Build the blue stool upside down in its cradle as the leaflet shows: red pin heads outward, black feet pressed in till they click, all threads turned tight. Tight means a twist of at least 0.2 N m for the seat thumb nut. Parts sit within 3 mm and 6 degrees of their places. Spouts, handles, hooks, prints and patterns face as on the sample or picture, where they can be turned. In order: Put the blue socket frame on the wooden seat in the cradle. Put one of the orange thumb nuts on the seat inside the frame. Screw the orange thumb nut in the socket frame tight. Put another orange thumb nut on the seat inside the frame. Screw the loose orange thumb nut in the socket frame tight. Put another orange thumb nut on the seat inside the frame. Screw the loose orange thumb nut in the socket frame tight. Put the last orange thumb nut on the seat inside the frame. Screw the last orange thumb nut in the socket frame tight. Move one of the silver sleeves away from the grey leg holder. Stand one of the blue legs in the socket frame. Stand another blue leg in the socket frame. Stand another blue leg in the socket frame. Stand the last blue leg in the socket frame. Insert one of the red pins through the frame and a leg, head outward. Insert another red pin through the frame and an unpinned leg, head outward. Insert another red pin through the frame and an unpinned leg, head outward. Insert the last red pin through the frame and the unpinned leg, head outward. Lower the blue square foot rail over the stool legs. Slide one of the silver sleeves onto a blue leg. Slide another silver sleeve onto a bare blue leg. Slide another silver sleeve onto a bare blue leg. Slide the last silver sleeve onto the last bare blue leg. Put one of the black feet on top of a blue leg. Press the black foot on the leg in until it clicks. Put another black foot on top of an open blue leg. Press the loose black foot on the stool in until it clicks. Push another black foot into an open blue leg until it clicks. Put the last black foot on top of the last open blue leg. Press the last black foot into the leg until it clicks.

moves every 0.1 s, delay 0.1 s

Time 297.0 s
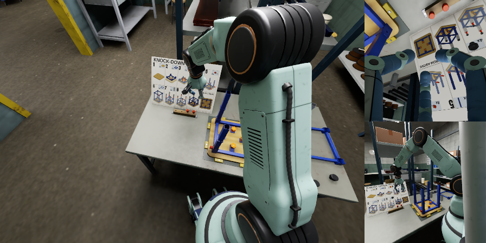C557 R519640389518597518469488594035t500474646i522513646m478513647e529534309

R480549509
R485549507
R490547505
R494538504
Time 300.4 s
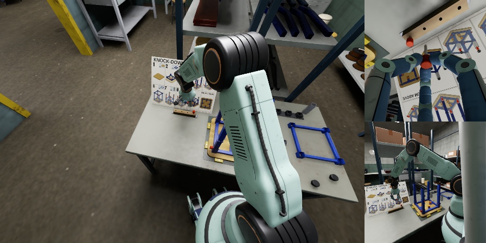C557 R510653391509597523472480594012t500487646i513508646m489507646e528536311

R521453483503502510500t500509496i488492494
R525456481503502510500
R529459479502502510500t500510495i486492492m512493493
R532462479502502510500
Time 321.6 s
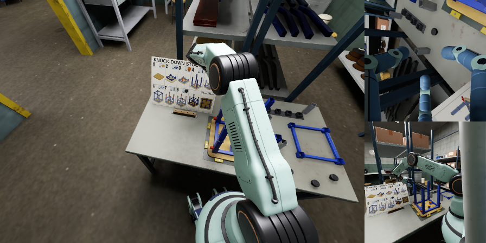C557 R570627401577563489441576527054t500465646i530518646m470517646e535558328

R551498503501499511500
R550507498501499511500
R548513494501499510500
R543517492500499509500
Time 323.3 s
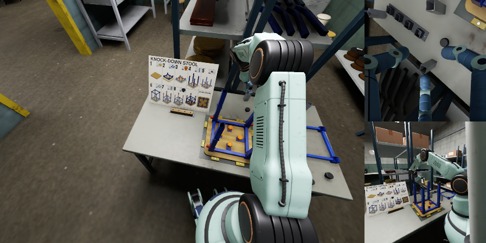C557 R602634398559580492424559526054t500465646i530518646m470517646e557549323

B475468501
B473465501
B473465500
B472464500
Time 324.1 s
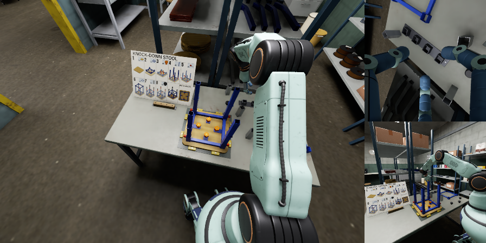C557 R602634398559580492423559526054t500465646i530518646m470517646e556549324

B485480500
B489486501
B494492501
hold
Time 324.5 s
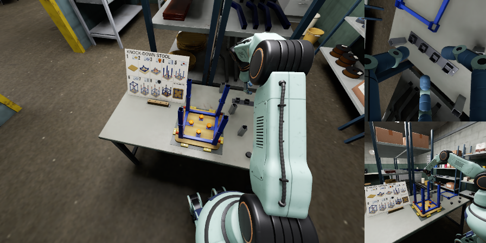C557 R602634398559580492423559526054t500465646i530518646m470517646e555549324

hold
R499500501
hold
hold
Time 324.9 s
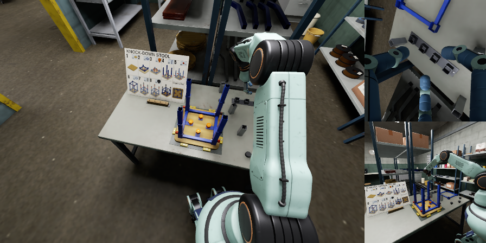C557 R602634398559580492423559526054t500465646i530518646m470517646e555549324

hold
hold
R511506496500500503500
R524512491500500506500
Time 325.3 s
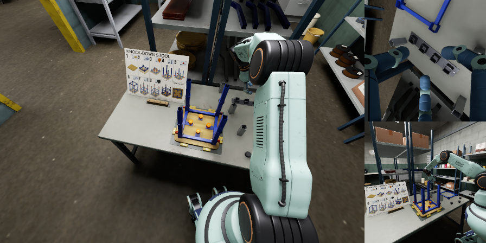C557 R604635397558581492423558526054t500465646i530518646m470517646e557549324

R535517487500499508500
R540520484501499510500
R543522481501499511500
R544523480501498511500
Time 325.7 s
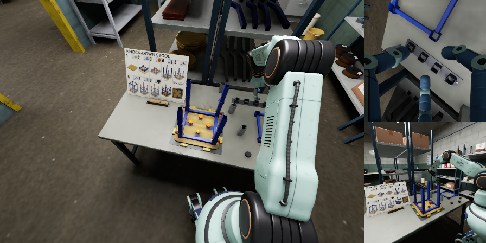C557 R620644391546588493415546525054t500465646i530518646m470517646e568548322

R545523478501498511500
R544522478501499510500
R544522477501499510500
R543521477501498510500
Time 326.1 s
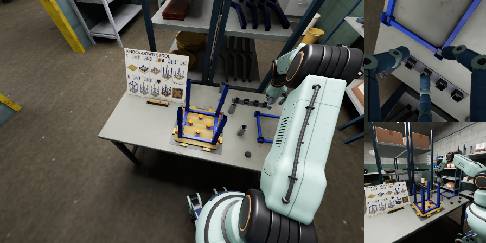C557 R639654381532595495408532523054t500465646i530518646m470517646e582551319

R544521476502498511500
R544521476502499511500
R544521475501499510500
R544520474501498510500
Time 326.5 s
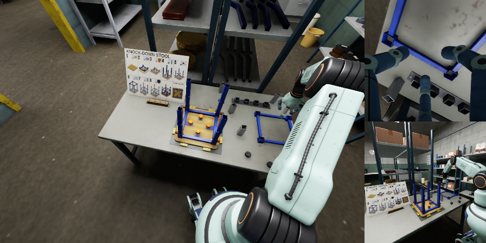C557 R658664370516599497404516522054t500465646i530518646m470517646e598559315

R542519475502498510500
R539517477502498509500
R530513482501499507500
R521509488501499505500
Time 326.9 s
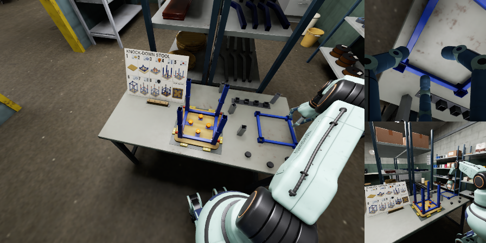C557 R673671360502600500402502519054t500465646i530518646m470517646e612572309

R510505494
hold
R500500500
hold
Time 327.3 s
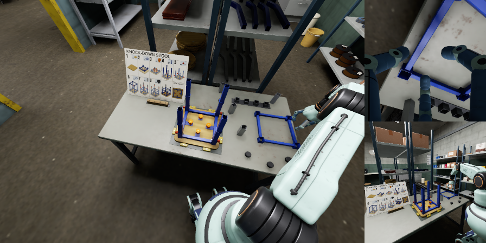C557 R676672359500600500402500519054t500465646i530518646m470517646e615575308

R500503500
R499514499
R499526497
R500532497
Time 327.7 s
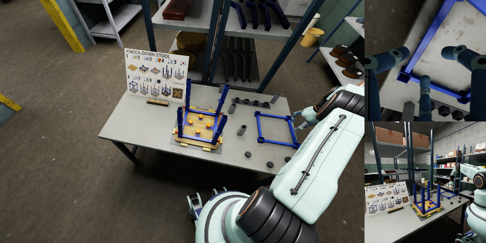C557 R676678358500600500402500519054t500465646i530518646m470517646e615578308

R500532498
R499527499500500500500
R500519499
R500510499
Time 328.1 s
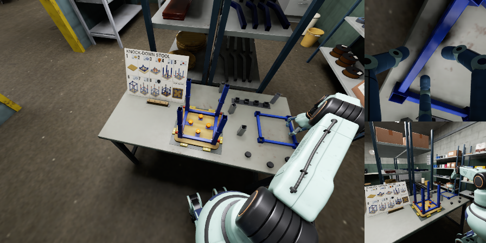C557 R676689357500600500402500519054t500465646i530518646m470517646e616586309

R500503500
hold
hold
Rt500505500i497498500m504498500
hold
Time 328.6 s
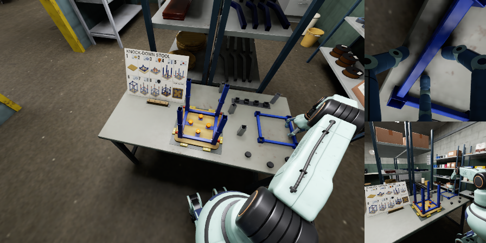C557 R676690357500600500402500519052t500466646i530517646m470517646e616587309

Rt500505500
Rt500505500i497498500m504498500
Rt500505500i497498500m504498500
Rt500505500m504498500
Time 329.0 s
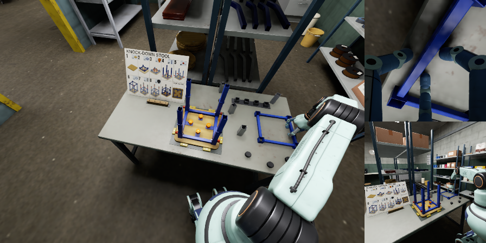C557 R676690357500600500402500519041t500473646i526515646m475514646e616587309

Rt500505500i497498500m504498500
Rt500505500i497498500m504498500
Rt500505500m504498500
Rt500505500i497498500m504498500
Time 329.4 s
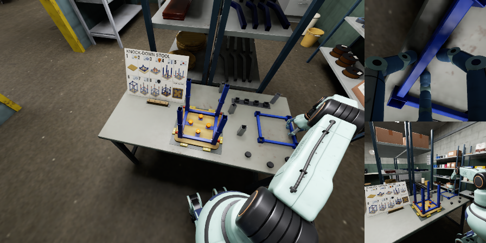C557 R676690357500600500402500519031t500479646i523513646m480512646e616587309

Rt500505500i497498500m504498500
Rt500499500i497498501m504498500
Ri497498501m504497500
Ri496498500m499500500
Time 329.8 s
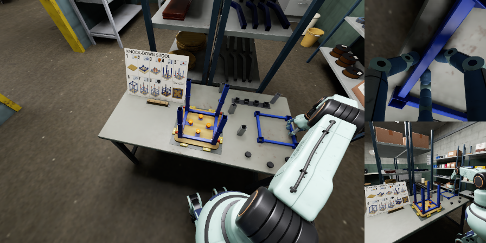C557 R676690357500600500402500519025t500480647i520511647m483510647e617587309

Ri495498500
Ri495497500
Ri495497500
Ri495497500
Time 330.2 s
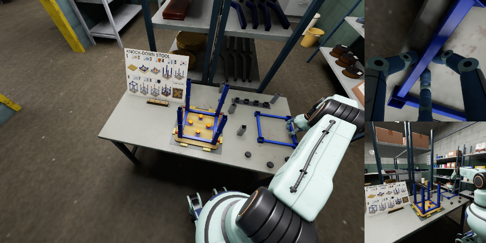C557 R676690357500600500402500519024t500479647i515509647m482511647e616587309

Ri495497499
Rt500507497i491495495m508495496
Rt500520490i477486483m524486485
Rt500531481i468480470m535480472
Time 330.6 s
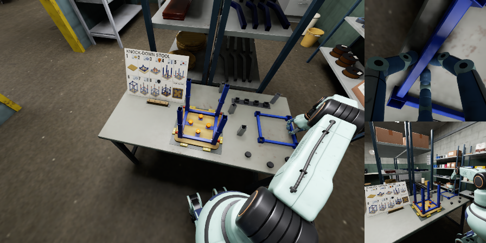C557 R676690357500600500402500519012t500481646i507507644m489508643e616587309

R500498500t500532479i470478470m530481474
R498489500499500496500t500532478i474478473m524481478
R496479501498500491500t500532479m526481476
R493470501497500486500i475478474
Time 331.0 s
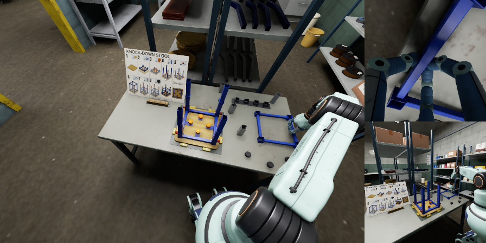C557 R675686357507600499402507519007t500483645i504507643m494507641e614580310

R490465502496500483500
R487464502496500482500
R485466502496500482500i475476473
R484468503496500482500
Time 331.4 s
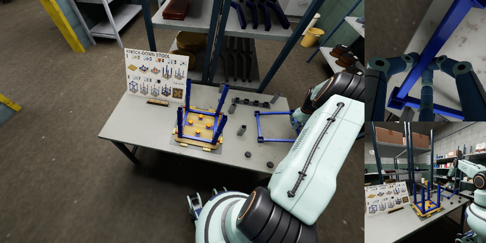C557 R671671358533594494407533518007t500483645i505507643m494507641e602561313

R482469504496500481500i476476474m525481475
R479471504496500481500
R476472504496500481500
R475474504495500482500t499531479i477475474m525481474
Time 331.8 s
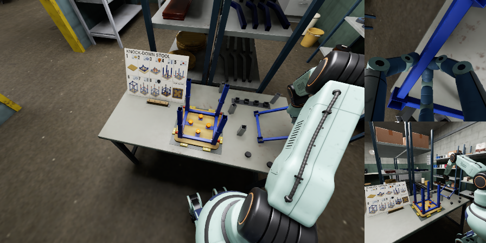C557 R663658360558581489421559515007t500483645i505507643m494507641e588550315

R473475505495500481500
R471478505496500481500
R470480505497500481500t499531479i478475475
R469477506497500481500
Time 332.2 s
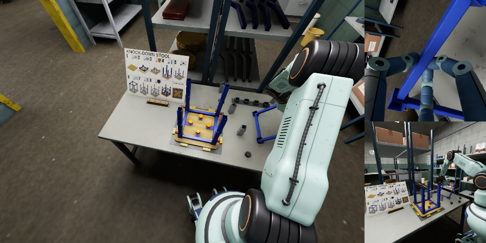C557 R651648362579560485441580511007t500483645i505507643m495507641e575547319

R467473506496500482500
R465470505496499485500t499531480i478474476m525480474
R465468502498496488500
R469461496499491493500
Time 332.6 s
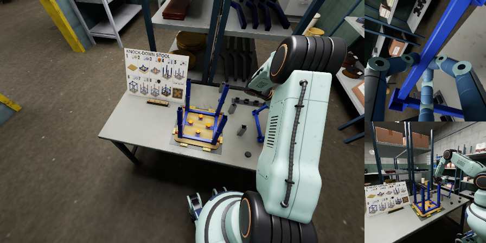C557 R637635364591539486461592506007t500483645i505507644m495507641e563544319

R474454489499486498500
R478451485500485501500t499531479i479473476
R479450484500484501500
R478451485500484500500
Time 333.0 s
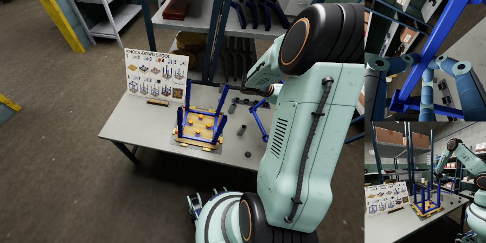C557 R626614360592537507463593498007t500483645i506506644m496507641e555524302

R476452485500484500500
R474453485500485501500t499531480i479473477m524480474
R472454486499485501500
R468455488499484500500
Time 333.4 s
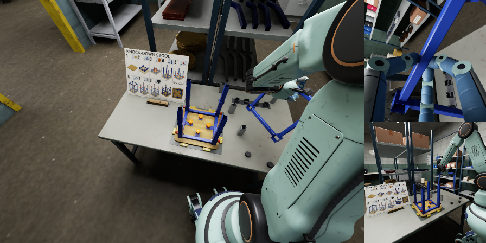C557 R615594354588538529464593488007t500483645i506506644m496507641e549509275

R466458489500484500500
R463460491500484500500t499531479i480473477m523480474
R460464493500484501500
R456468496500484501500
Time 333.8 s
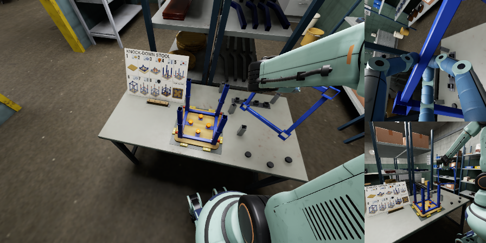C557 R598576350579537549468593480007t500482645i507506644m497507641e547504248

R454472498500484500500
R452475499499484500500
R450478501499484501500
R448482502500484501500t499532479i481473478m521479474
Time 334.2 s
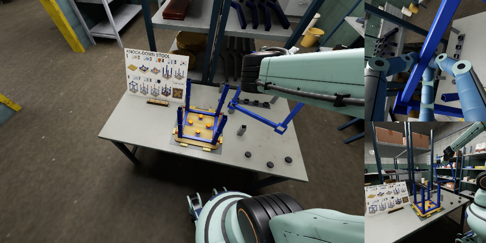C557 R577565350565537566474593473007t500482645i507506644m497507640e552505232

R448485503500484501500
R447488504500484500500
R446490503500483500500
R446494503499483501500
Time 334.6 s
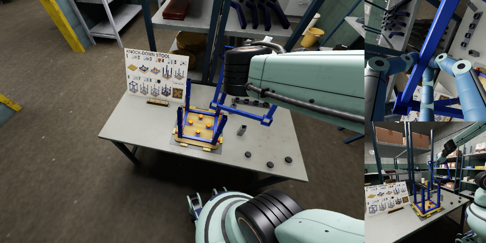C557 R554560351547537580482593468007t500482645i507505644m497507640e561506229

R445497503499484501500
R447501502499484500500t499532479i482473479
R451505500500485500500
R462508498500488501500
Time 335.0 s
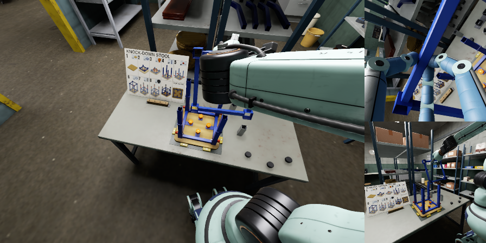C557 R531560351528537589489593464007t500482645i507505644m497507640e565506234

R475509496499492501500
R488506497499495501500t499532479m520478475
R496503499500498500500
hold
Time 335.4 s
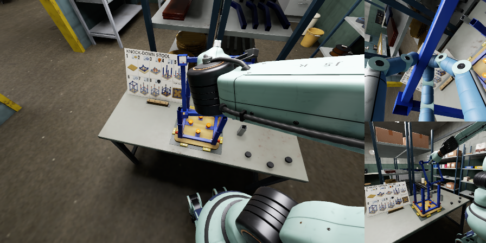C557 R524563350520537591492593464007t500482645i507505644m497507640e566505236

R500500501499500500500
hold
R500499500i482474480m519477475
R500500500500501501500
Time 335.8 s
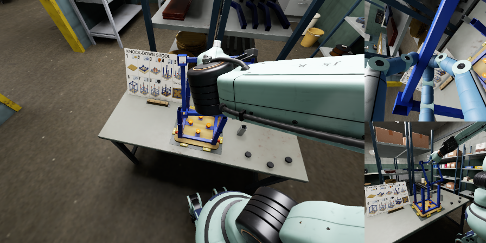C557 R524563351520538590492593463007t500482645i507505644m497507640e566505236

R500506504500505503500
R500512509500510506500
R499515510500510506500
R499515507500506504500
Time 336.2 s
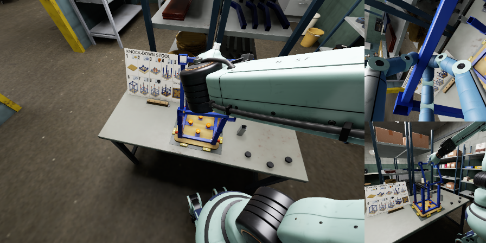C557 R524567354527539588481592465007t500482645i507505644m497507640e560504242

R501515502499503502500
R501515501
R501512505497499500500
R502510511494499501500i483475481m519476474
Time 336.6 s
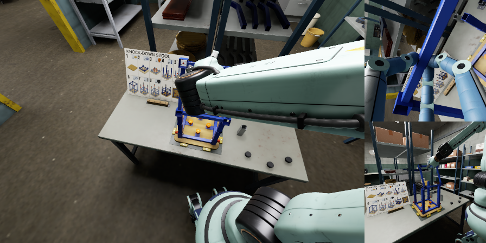C557 R524574355528541587479591464007t500482645i507505644m497507640e557504246

R504510518488498501500
R505510524484496501500
R506511528483495502500
R506513530482495503500
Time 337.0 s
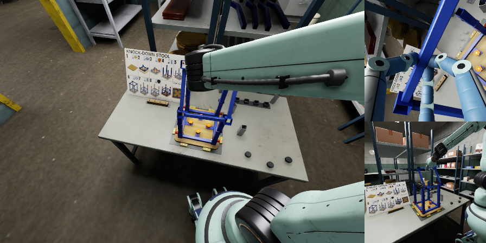C557 R527579365524559577479581445007t500482645i507505644m497507640e551504250

R507515530482495503500t500532478m518475474
R506516529482494503500
R506518528482495504500
R506520526483496504500i483476482
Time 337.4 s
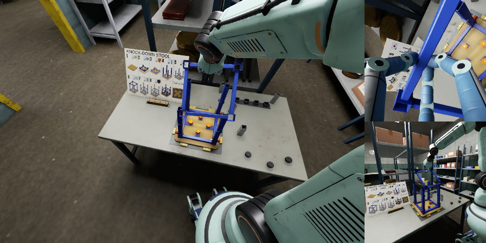C557 R529587377515579559480561423007t500481645i507504644m497506640e545506264

R505523524483497504500
R503523521484498504500
R502521516487499503500
R502516510490499502500i483477482m517475475
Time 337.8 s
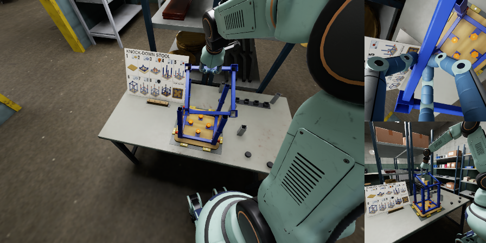C557 R531598386509591540480541411007t500481645i507504644m497506640e542512281

R501508504494500502500
R500501500498500501500
R500499499
hold
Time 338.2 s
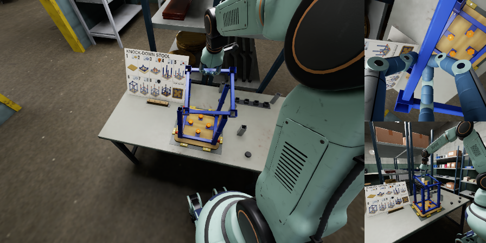C557 R531600387508593535480536409007t500481645i508504644m498506640e541513285

hold
R500501499t500534477m516475476
R501503497501501500500
R500501496502501499500
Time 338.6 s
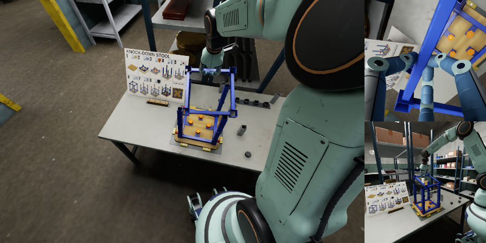C557 R531601387508593536479537409007t500481646i508504644m498506640e542513284

R499497494503500499500
R498489491506500499500
R497481486509500498500
R497478483511500498500
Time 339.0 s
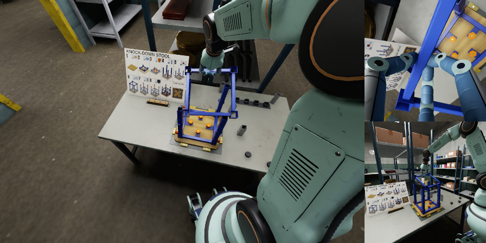C557 R531596383510589544480545413007t500481646i508504644m498506640e542510276

R496478481512500498500
R496477481512500497500
R496476482511500497500m515475477
R496476483510500498500
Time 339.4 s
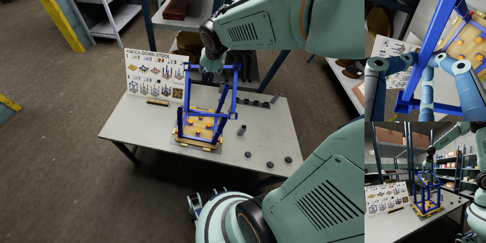C557 R529586376514579560482561423007t500481645i508504644m497506640e545506261

R496477483509500498500
R496477483509500497500
R497476482510500497500
R497477482510500498500
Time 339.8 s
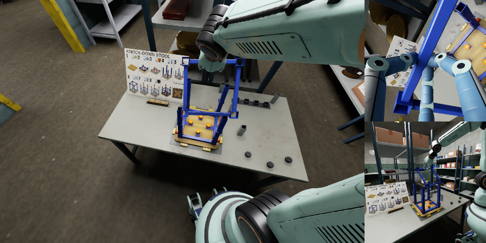C557 R527576369516568572485573434007t500481645i508504644m497506640e550504249

R496478482510500498500
R496482484508500498500
R497486487506500498500
R499493493503500499500
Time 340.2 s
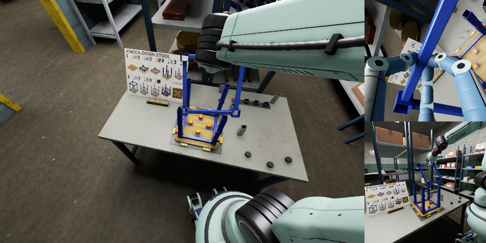C557 R526567362518557580487582445007t500481645i508504644m497506640e556504241

Ri482477482m514475478
hold
hold
hold
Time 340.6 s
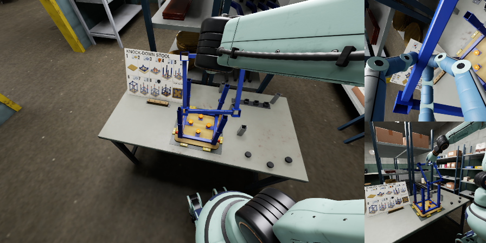C557 R526567361518556581487583445007t500481645i507504644m497506640e557504240

hold
hold
R499500500
hold
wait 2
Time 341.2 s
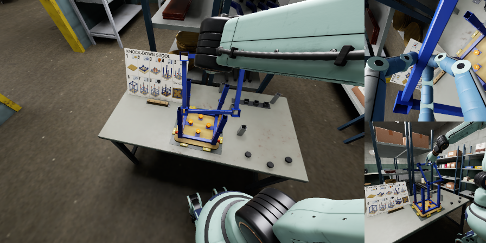C557 R526567362518556581487583445007t500481645i507504644m497506640e556504241

R500506501500506503500
R500514503501512505500
R500517504500511504500t501534476m513475479
R500515503499506503500
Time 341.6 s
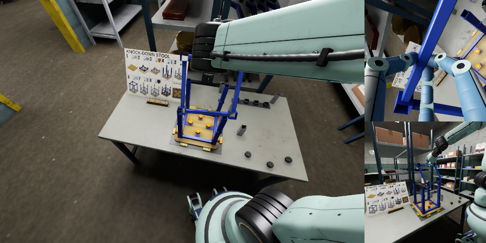C557 R526571362524556579478582448007t500481645i507504644m497506640e554504246

R501514501
R501514500
R501512504498500500500
R502511509494499501500
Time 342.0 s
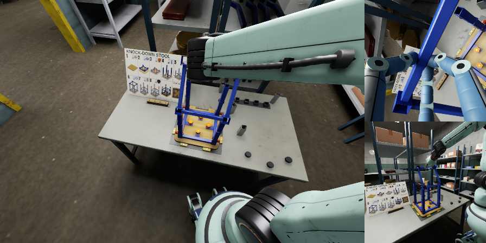C557 R526577363526557578474582448007t500481645i507504644m497506640e552504249

R504512516489497501500
R506512522486495501500
R506514526484494502500
R506516526484494502500
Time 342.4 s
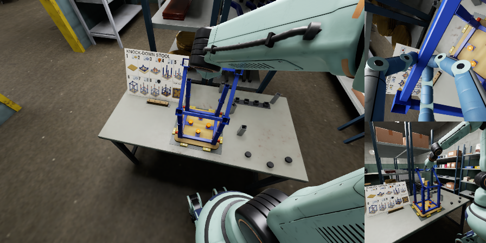C557 R528583371521570568476571434007t500481645i507505644m497506640e547505258

R505517525484493503500
R505519523484493503500
R505521521484495503500
R504522518484498503500
